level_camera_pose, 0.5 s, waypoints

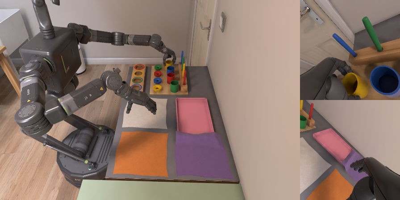R -68 679 689, 0 100 0, 99 0 12, 96, tips 15 -12 123, 21 106 124, 4 106 125, -13 107 122, -28 104 102. L 111 832 1327, 0 100 0, -89 0 -45, 50, tips 15 -11 125, 23 -77 126, 6 -75 126, -10 -40 66, -22 -39 60. Base. Camera 891, -2 67 74, 100 4 0
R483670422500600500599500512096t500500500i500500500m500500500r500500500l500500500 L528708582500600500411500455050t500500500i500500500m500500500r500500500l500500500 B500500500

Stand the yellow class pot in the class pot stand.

R483670422501600500599499512096 L528708582500600500411500455032t501475496i499513498m500511496r500500494l501499495
